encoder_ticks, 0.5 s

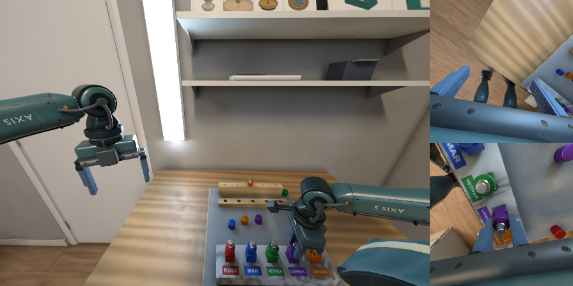R joints 69 99 -85 139 -100 77 163, 257 -363 98, 0 0 -100, 84 -54 1, 27. L joints 110 19 -92 79 -72 98 -119, 492 62 305, 0 0 -100, 0 -100 0, 110. Torso joints 437. Base. Camera 114 -38 551, 84 -37 -40, -41 -91 0
2837,3179,1079,3628,911,2927,3903,27,3298,2266,1005,2949,1225,3166,695,110,437,0,0,2048

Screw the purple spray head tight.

2819,3178,1097,3628,910,2928,3592,42,3298,2266,1005,2949,1225,3166,695,110,437,0,0,2048
